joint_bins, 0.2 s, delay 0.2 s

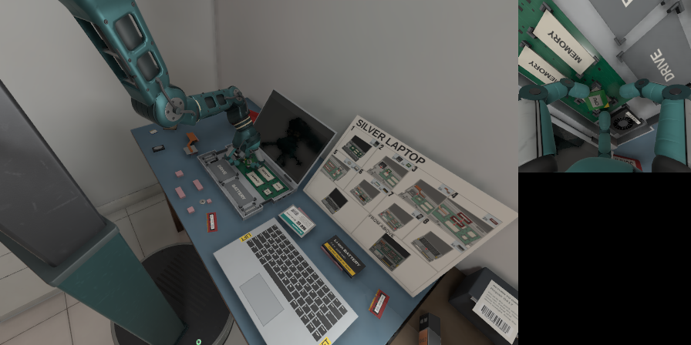R joints 3 8 68 -41 -82 -78, 403 -88 811, 1 0 -100, 12 99 0, 48, tips 0 -33 136, 28 16 136, -28 16 137. Torso joints 837. Base. Camera -140 -401 1419, 63 29 -72, 49 -87 8

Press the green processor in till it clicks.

128 128 128 128 128 128 74 128 132 128 124 125 128 131 127 128 128 128 128 128
